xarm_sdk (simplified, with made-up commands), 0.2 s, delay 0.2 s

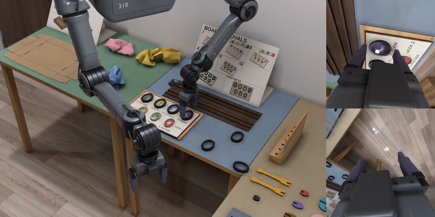R 536 -183 247, 0 0 -100, 0 -100 0, 94. L 48 230 48, 0 0 -100, 47 -88 0, 76. Base. Camera 1437 -554 1361, -70 33 -63, 43 90 0
right.set_servo_cartesian([536.2, -183.1, 246.7, -180.0, 0.0, 0.0])
right.set_gripper_position(850)
left.set_servo_cartesian([47.9, 230.1, 47.9, -180.0, 0.2, 28.0])
left.set_gripper_position(688)
base.move(0.0, 0.0, 0.0)

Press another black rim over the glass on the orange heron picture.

right.set_servo_cartesian([536.5, -183.0, 246.8, -180.0, 0.0, 0.0])
left.set_servo_cartesian([107.8, 268.9, 62.5, -180.0, 0.0, 3.6])
left.set_gripper_position(683)
